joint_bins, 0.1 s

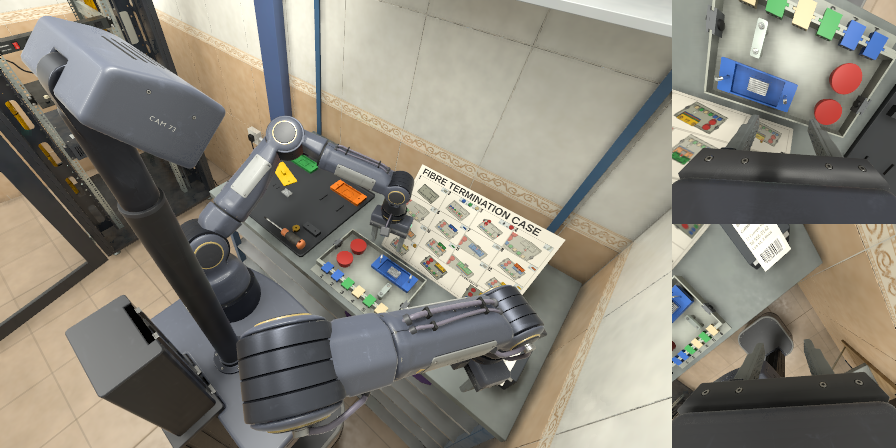R joints 30 -17 -1 114 -18 73 3, 243 -401 253, 0 0 -100, -50 -86 -1, 56. L joints -8 64 44 77 -56 76 -100, 491 -60 103, -1 0 -100, -28 96 0, 70. Torso joints 575. Base. Camera -74 -364 902, 48 44 -76, 69 -72 2

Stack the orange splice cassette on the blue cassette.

128 128 128 128 128 128 128 129 134 122 126 130 132 127 135 163 128 128 128 128
